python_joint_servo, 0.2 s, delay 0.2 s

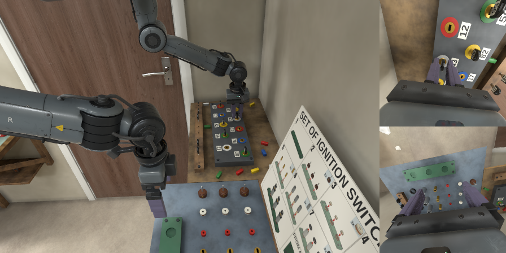R joints -58 16 -7 128 -6 -69 22, 90 -236 185, 0 0 -100, 0 100 0, 94. L joints -6 5 7 70 -14 -64 96, 347 312 26, 0 0 -100, -100 0 0, 20. Torso joints 758. Base. Camera 211 -603 652, -8 80 -59, 99 2 -10
right.servo_j([-1.007, 0.271, -0.126, 2.230, -0.098, -1.199, 0.387])
right.gripper.move(0.094)
left.servo_j([-0.101, 0.087, 0.118, 1.223, -0.240, -1.124, 1.676])
left.gripper.move(0.020)
torso.move(0.758)
base.move(0.000, 0.000, 0.000)

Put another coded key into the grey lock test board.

left.servo_j([-0.139, 0.073, 0.146, 1.332, -0.262, -1.195, 1.676])
left.gripper.move(0.021)
